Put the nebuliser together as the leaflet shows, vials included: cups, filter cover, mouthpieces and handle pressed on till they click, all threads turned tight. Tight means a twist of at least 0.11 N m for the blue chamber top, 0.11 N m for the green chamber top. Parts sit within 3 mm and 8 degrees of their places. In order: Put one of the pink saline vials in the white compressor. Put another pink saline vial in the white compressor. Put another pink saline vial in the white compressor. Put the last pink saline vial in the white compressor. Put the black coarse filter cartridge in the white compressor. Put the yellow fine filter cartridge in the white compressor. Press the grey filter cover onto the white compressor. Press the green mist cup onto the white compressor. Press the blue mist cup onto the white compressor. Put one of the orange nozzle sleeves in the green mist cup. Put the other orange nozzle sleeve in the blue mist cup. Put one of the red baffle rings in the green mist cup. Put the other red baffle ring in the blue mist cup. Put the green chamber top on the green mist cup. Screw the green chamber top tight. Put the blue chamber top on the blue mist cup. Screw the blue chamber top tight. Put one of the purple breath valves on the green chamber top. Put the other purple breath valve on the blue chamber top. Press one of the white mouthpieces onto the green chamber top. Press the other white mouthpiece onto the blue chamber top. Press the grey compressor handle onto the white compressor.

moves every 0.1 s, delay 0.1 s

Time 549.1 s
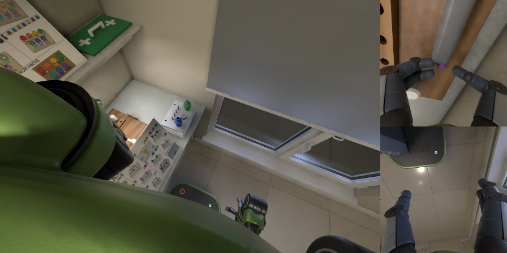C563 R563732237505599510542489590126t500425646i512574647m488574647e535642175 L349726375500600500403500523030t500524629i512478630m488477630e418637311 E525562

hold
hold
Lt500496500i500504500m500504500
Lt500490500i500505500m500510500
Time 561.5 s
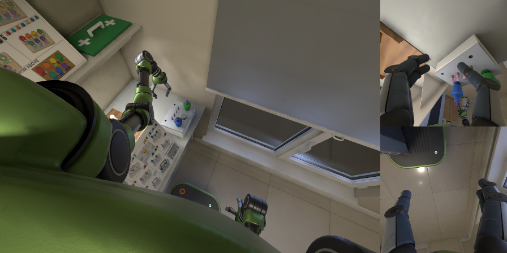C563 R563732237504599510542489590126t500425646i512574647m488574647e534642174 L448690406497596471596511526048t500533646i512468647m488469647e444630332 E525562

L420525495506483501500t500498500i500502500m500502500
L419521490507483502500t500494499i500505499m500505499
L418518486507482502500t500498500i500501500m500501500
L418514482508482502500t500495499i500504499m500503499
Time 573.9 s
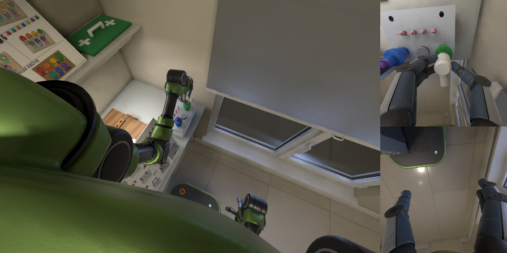C563 R563732237504599510542489590126t500425646i512574647m488574647e534642175 L496681394501600500554499584021t500519645i512481647m488482646e464651299 E525562

L499504499i500519492
L499504499
L500505498
L500505498
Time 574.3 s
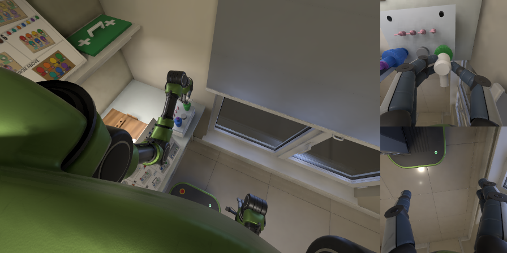C563 R563732237504599510542489590126t500425646i512574647m488574647e534642175 L496682394501600500554499584020t500519645i512482647m488482646e464651299 E525562

L500505498
hold
L499503499
L499502499
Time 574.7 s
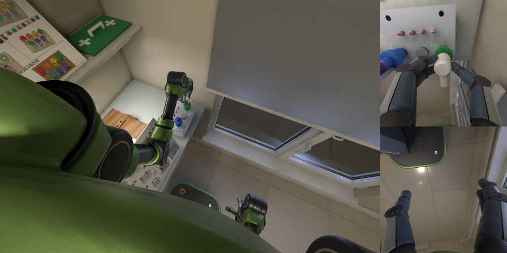C563 R563732237504599510542489590126t500425646i512574647m488574647e534642175 L496683394501600500554499584020t500519645i512482647m488482646e464651299 E525562

L500499498
L500499498
L500501498
L500503498
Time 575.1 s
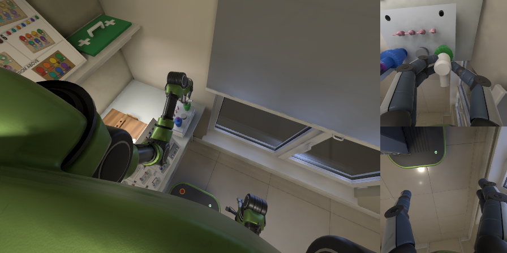C563 R563732237504599510542489590126t500425646i512574647m488574647e534642175 L496683393501600500554499584020t500519645i512482647m488482646e464651298 E525562

L500505499
L500506499
L500506499500500500500
L500506499
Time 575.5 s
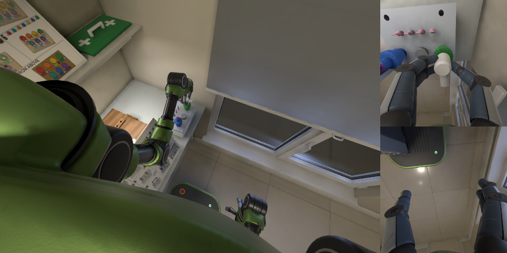C563 R563732237504599510542489590126t500425646i512574647m488574647e534642175 L496684394501600500554499584020t500519645i512482647m488482646e464651298 E525562

L499507499
L499507499
L499507499
L499507499500500501500
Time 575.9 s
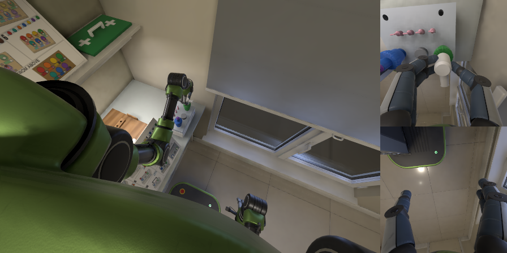C562 R563732237504599510542489590126t500425646i512574647m488574647e534642175 L496685394501600501554499584020t500519645i512482646m488482646e464651299 E525562

L499508499
L500508499499500501500
L500509499
L499509499498500501500
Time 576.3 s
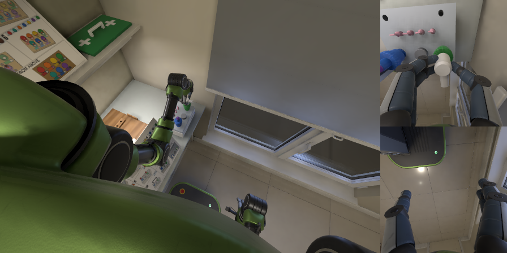C562 R563732238504599510542489590126t500425646i512574647m488574647e534642176 L496685394501600501554499584020t500520645i512482646m488483645e464651299 E525562

hold
L499506499
L500506499i500517494
L500507499
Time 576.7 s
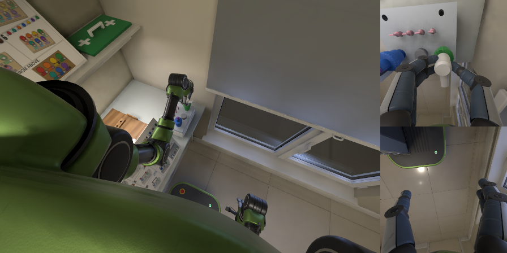C563 R563732237504599510542489590126t500425646i512574647m488574647e534642175 L496687394500600500554500584020t500520645i512482646m488483645e464651299 E525562

hold
L499508499
hold
L499509499499500501500
hold
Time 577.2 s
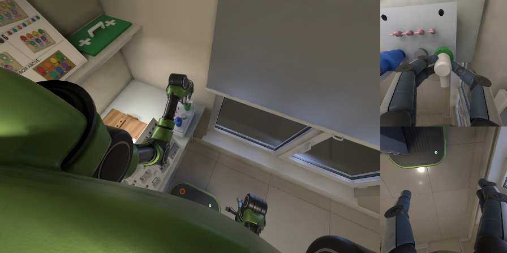C562 R563732238504599510542489590126t500425646i512574647m488574647e534642176 L496687394500600500554500584020t500519645i512482646m488482645e464651299 E525562

hold
L499500501500500500500
hold
Lt500477489i500518493m500517494
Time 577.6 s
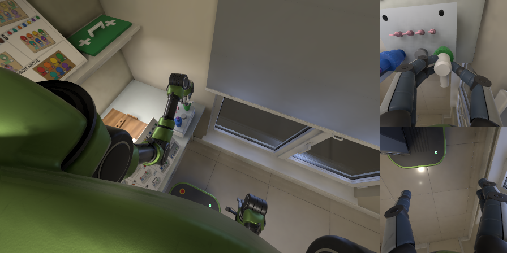C562 R563732237504599510542489590126t500425646i512574647m488574647e534642175 L496687394499600500554501584020t500519645i512482646m488482646e464651299 E525562

hold
hold
L499499500
L499498500
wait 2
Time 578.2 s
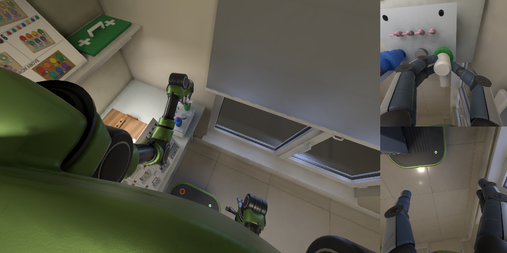C563 R563732237504599510542489590126t500425646i512574647m488574647e534642175 L496686394499600499554501584020t500519645i512481646m488482646e464651299 E525562

hold
L499497500
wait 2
L499498500t500483493i500515495m500514495
L499499500t500494498i500505498m500505498
Lt500501500i500499500m500499500
Lt500502500i500498500m500498500
Lt500503500i500497500m500497500
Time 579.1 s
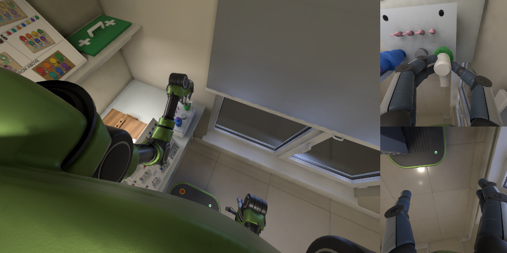C563 R563732237504599510542489590126t500425646i512574647m488574647e534642175 L496686394499600499554501584025t500521645i512479647m488480646e464651299 E525562

Lt500504500i500496500m500496500
hold
Lt500501500
Lt500501500i500498500m500498500
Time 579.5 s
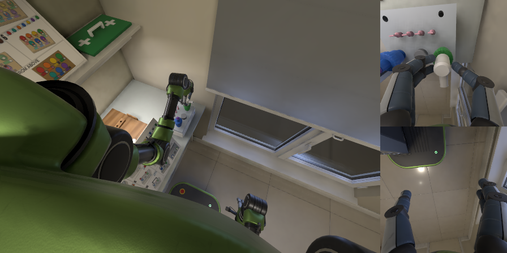C563 R563732237504599510542489590126t500425646i512574647m488574647e534642175 L496686394499600500554501584033t500525645i512475647m488475646e464651299 E525562

Lt500501500
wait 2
R500498499 L500497499t500501501
R500493499e500493500 L500492499e500493500
R500485499e500485500 L500485499t500501500e500485500
R499477499e500477500 L500476499e500477500
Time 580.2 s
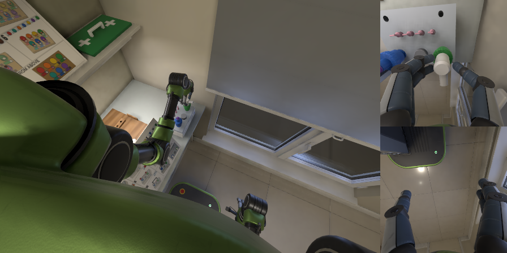C563 R563732237504599510542489590126t500425646i512574647m488574647e534642175 L496686394499600500554501584035t500526646i512475647m488475646e464651299 E525562

R499470499e500473499 L500469499e500473501
R500468499e500472499 L500467499e500472501
R500468499e499472499 L500467499e500472501
R500470499e500472500 L500470498e500472500
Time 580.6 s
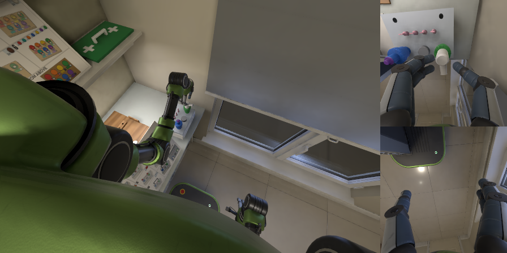C563 R563730237504599510542489590126t500425646i512574647m488574647e534642174 L496685394499600500554500584035t500527645i512475647m488475646e464651299 E525562

R500471499e500472500 L500471499e500472500
R500473499e500472500 L499472499e500472499
R500473499e500472500 L499472499e500472500
R500472499e500472500 L499471499e500472500
